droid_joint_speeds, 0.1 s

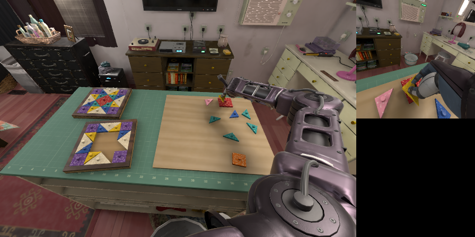R joints 69 73 -88 76 42 -48 117, 537 -544 938, 49 8 -87, 18 -98 0, 1, tips 13 28 104, 13 47 105, 6 36 61, -8 34 54, -18 33 49. Torso joints 696. Base. Head -28 48. Camera 115 -35 1416, 59 -31 -74, -47 -88 0

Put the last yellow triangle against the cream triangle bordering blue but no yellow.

[0.05, -0.11, -0.04, 0.48, -0.25, -0.05, 0.07, 1.00, 0.000, 0.000, 0.000, 0.000, 0.000, 0.000, 0.000, 0.000, 0.000, 0.000, 0.000, 0.000, 0.000, 0.000, 0.000, -0.003, 0.000, 0.000, 0.00, 0.00, 0.00]
